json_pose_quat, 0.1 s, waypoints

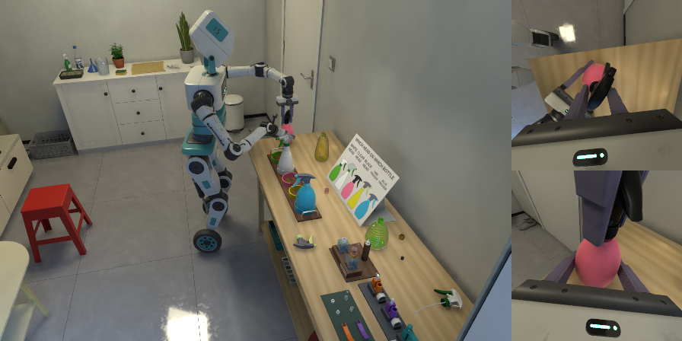R 536 25 56, 53 64 -56, 77 -63 0, 87. L 528 14 162, 0 0 -100, 96 29 1, 40. Base. Camera 466 -2089 1239, -6 82 -57, 100 6 -2
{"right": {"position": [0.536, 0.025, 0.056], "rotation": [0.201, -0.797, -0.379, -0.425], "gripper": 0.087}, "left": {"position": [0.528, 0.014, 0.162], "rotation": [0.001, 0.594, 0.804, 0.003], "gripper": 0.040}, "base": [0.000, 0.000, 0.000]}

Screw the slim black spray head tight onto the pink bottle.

{"right": {"position": [0.536, 0.025, 0.054], "rotation": [0.198, -0.800, -0.374, -0.426], "gripper": 0.081}, "left": {"position": [0.528, 0.013, 0.161], "rotation": [0.001, 0.596, 0.803, 0.003], "gripper": 0.000}}
